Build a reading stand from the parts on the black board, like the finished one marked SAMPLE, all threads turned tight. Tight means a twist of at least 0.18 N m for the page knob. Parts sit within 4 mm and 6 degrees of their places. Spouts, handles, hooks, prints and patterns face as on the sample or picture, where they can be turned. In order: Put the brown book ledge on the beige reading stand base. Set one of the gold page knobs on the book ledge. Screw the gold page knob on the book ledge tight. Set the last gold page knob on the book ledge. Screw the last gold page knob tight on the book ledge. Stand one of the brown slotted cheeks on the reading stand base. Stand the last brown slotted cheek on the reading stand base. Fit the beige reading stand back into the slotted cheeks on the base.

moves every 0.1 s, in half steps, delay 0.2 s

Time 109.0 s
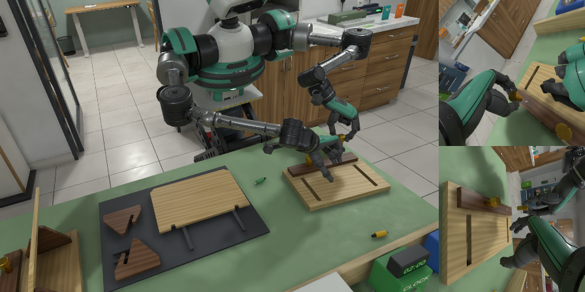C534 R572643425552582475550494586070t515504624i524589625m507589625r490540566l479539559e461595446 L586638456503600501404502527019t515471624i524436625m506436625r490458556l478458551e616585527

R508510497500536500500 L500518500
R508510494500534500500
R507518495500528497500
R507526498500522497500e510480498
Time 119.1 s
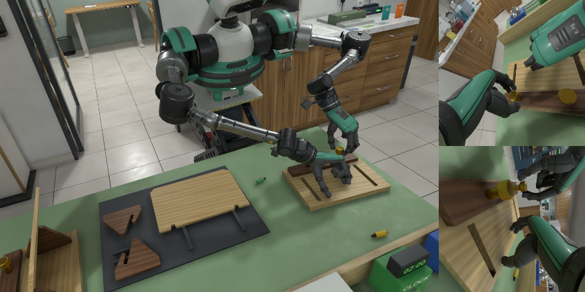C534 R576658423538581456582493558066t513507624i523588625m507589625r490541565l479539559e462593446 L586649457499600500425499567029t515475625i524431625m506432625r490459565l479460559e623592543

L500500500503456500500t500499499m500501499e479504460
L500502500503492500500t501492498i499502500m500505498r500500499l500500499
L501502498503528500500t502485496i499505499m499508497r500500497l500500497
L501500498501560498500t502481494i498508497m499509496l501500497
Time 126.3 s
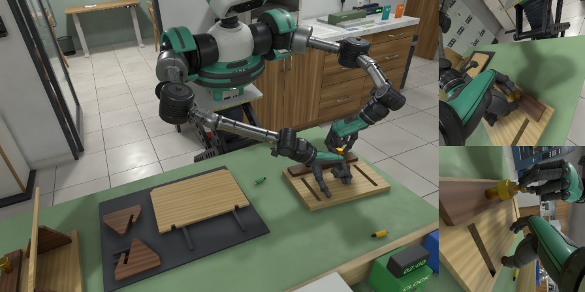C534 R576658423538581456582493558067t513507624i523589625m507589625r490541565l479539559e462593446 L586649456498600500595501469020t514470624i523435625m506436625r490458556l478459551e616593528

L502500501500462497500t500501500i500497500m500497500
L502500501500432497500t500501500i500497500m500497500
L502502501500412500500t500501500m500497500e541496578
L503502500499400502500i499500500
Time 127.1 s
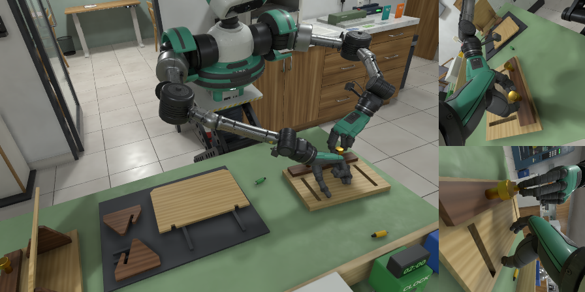C534 R576658423538581456581493558067t513507624i523588625m507589625r490541565l479539559e462593446 L586649457500600501588500548027t514473624i523432625m506431625r490458556l478459551e623592544

L498498499497414500500r500501506l500500504
L497500500499416502500l500500502
L497500500500414500500r500500504l500500502e498526509
L500500497500410500500r500500502e494546495
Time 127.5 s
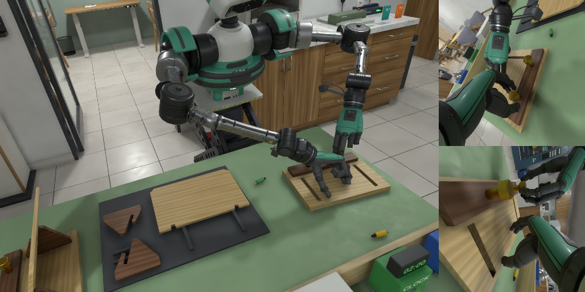C534 R576658423538581456582493558067t513507624i523588625m507589625r490541565l479539559e462593446 L586649457500600501538499592029t515475624i524431625m506431625r490460562l478460556e626588556

L503502497500404500500l500500502
L501500496498396499500r500500501
L500500497498392499500
L500500497501392498500t500498500m501502500l501501501e471524411
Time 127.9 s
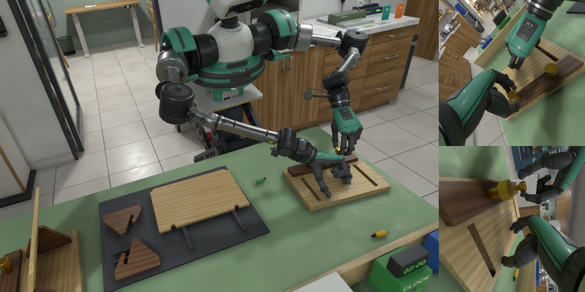C534 R576658423538581456582493558067t513507624i523588625m507589625r490541565l479539559e462593446 L586650457499600501482499598029t515475624i524431625m506431625r490460565l478460558e625595555

L500500497501400498500t500495500i500504500m501505500
L500500497501414498500e465514422
L500502500503436500500t500496500m500505500
L500500500503458500500t500499499i500499500m500501499
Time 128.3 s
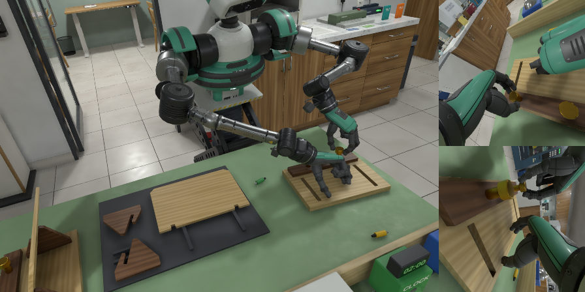C534 R576658423538581456581493558067t513507624i523589625m507589625r490541565l479539559e462593446 L586649456499600500419499559026t515473624i524432625m506433625r490460566l479461559e620600539

L500502500503494500500t501492497i499502499m499504498r500500499l500499499
L500502500503530500500t502485495i499506498m499507497r500500497l501500497
L502502501501564498500t502488497i499506499m499506498
L503500500500586500500r500500497l501500497
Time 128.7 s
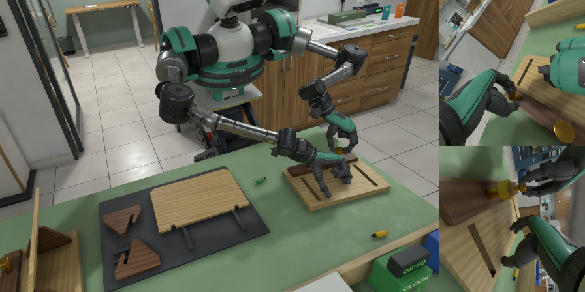C534 R576658423538581456582493558067t513507624i523589625m507589625r490541565l479539559e462593446 L586650456499600500406499535021t515471624i523434625m506435625r490460566l479461559e616602532

L503500500502598501500t500488497m500506498r500500497l501500497e537470582
L502502501502604501500t500486496i499506498
L500502500499606502500t500484496i499507498m500507498r500500497l500500498
L500502500499604502500t499484495i499508497m500507497r500500497l500500498
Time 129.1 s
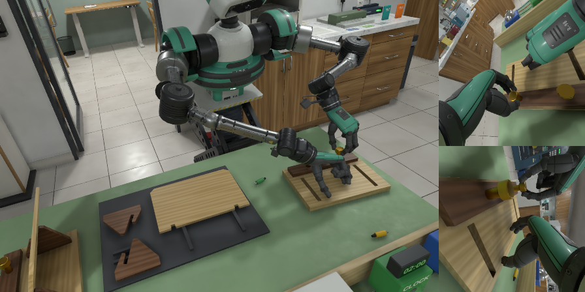C534 R576658423538581456582493557067t513507624i523588625m507589625r490541565l479539559e462593446 L586650457500600501445499584020t516470624i523434625m506436625r490460562l479461555e622598545

L502502501500598503500i499508498m500508497e508472536
L501500498500592503500r500499498l500499498
L501500498499588502500
L501500498499586502500
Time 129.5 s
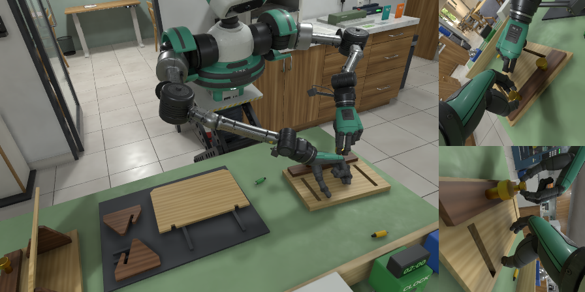C534 R576658423538581456581493558067t513507624i523588625m507589625r490541565l479539559e462593446 L586649457500600501516499599019t515469624i523434625m506435625r490460559l479461553e626592557

L501500498500586500500r500499499l500499499
L501500498500594500500
L501500498502602501500
L500500497502606501500r499499499l500499499e475510415
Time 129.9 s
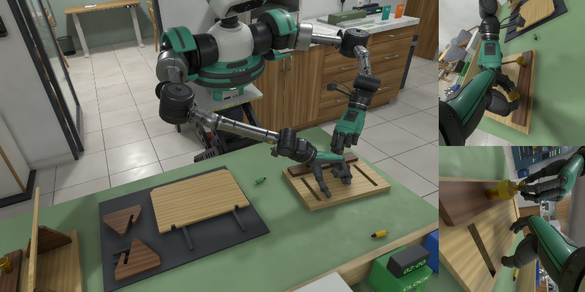C534 R576658423538581456582493558067t513507624i523589625m507589625r490541565l479539559e462593446 L586649457500600500571500570019t515469624i523434625m506435625r490459557l479459552e625592554

L498500499500608500500
L498500499500600500500
L498500499500588500500t500487496m500508497r500499499e463494423
L498500499500566500500t500494498i500503499m500503499
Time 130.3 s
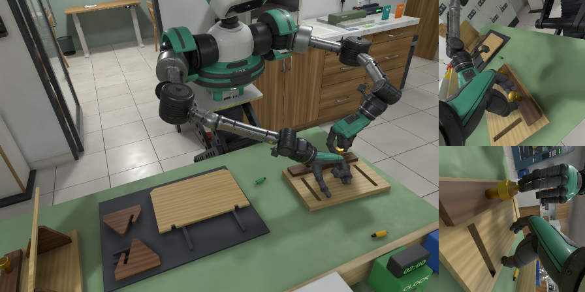C534 R576658423538581456582493558067t513507624i523588625m507589625r490541565l479539559e462593446 L586649456499600500600501501019t514469624i523435625m506436625r490458556l478458551e620595537

L500500500501546498500t500499500i500499500m500499500r500500501
L500500500501526498500t501500500i500498500m500498500r500501501
Lt500501500i500497500m500497500
Li500497500m500497500
